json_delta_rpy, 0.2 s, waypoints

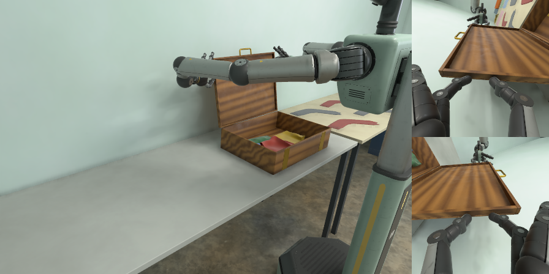R 722 -265 404, 30 95 -7, 20 1 98, 31, tips 0 -26 144, 23 102 129, 0 23 146, -23 103 129. L 720 271 402, 31 -95 -7, -21 0 -98, 32, tips 0 26 145, 23 -102 129, 0 -24 146, -23 -102 129. Base. Camera -362 1212 684, 70 -59 -41, -64 -77 2

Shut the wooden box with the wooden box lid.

{"right": {"position": {"x": -9.0, "y": 6.5, "z": -9.8}, "rotation": {"roll": 1.1, "pitch": -0.4, "yaw": 1.4}, "grip": 0.29, "thumb": {"thumb_x": 0.0, "thumb_y": -2.1, "thumb_z": 2.0}, "index": {"index_x": 0.0, "index_y": 0.4, "index_z": -0.7}, "middle": {"middle_x": 0.0, "middle_y": 3.9, "middle_z": 2.0}, "ring": {"ring_x": 0.0, "ring_y": 0.1, "ring_z": -0.1}}, "left": {"position": {"x": -7.0, "y": -8.8, "z": 1.7}, "rotation": {"roll": -0.6, "pitch": -1.5, "yaw": -1.1}, "grip": 0.29, "thumb": {"thumb_x": 0.0, "thumb_y": 3.1, "thumb_z": 2.0}, "index": {"index_x": 0.0, "index_y": -0.3, "index_z": 0.0}, "middle": {"middle_x": 0.0, "middle_y": -0.9, "middle_z": 1.0}, "ring": {"ring_x": 0.0, "ring_y": 0.1, "ring_z": 0.1}}, "base": {"forward": -0.1, "left": 0.1, "turn_left": 0.0}}
